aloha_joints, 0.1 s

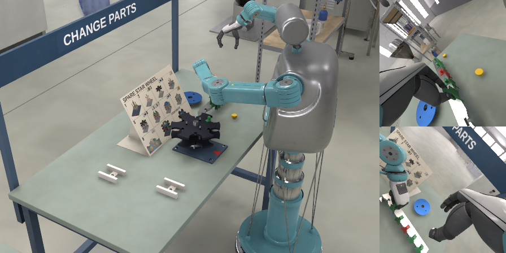R joints 101 75 -65 132 81 -91 55, 399 -299 347, 0 0 -100, 100 0 0, 60, tips 15 9 125, 21 85 125, 4 84 125. L joints 81 -7 -85 57 101 -61 -48, 442 -161 129, 0 0 -100, 25 97 0, 1, tips 15 -34 124, 16 -57 125, 7 -44 63. Torso joints 370. Base. Camera -26 2002 1348, 22 -81 -54, -96 -27 1
[1.407, -0.126, -1.477, 1.002, 1.757, -1.072, -0.832, 0.01, 0.015, -0.034, 0.124, 0.016, -0.057, 0.125, 0.007, -0.044, 0.063, 1.755, 1.315, -1.135, 2.308, 1.410, -1.593, 0.965, 0.63, 0.015, 0.009, 0.125, 0.021, 0.085, 0.125, 0.004, 0.084, 0.125, 0.370, 0.000, 0.000, 0.000]

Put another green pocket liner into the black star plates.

[1.496, -0.062, -1.477, 1.128, 1.768, -1.067, -0.672, 0.00, 0.019, -0.061, 0.112, 0.022, -0.029, 0.112, 0.007, -0.044, 0.063, 1.752, 1.313, -1.137, 2.309, 1.406, -1.591, 0.967, 0.63, 0.015, 0.009, 0.125, 0.021, 0.086, 0.125, 0.004, 0.084, 0.125, 0.371, 0.000, 0.000, 0.000]
